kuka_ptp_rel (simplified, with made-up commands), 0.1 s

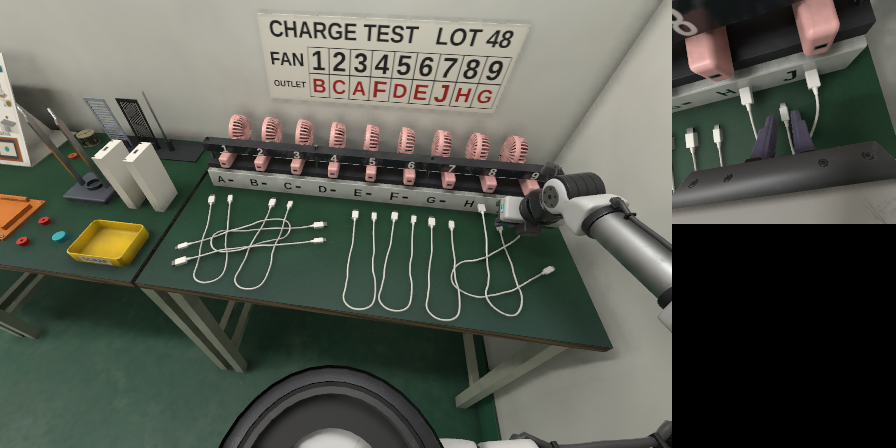R joints 97 96 -99 97 88 -51 14, 698 -420 817, 49 -10 -87, -20 -98 0, 21. Torso joints 554. Base. Camera 248 -3 1343, 66 -2 -75, -4 -100 0

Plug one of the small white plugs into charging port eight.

PTP_REL {A1 -0.31, A2 0.95, A3 -0.83, A4 -0.06, A5 0.79, A6 0.89, A7 0.16}
SET_torso({t1 -5.6})
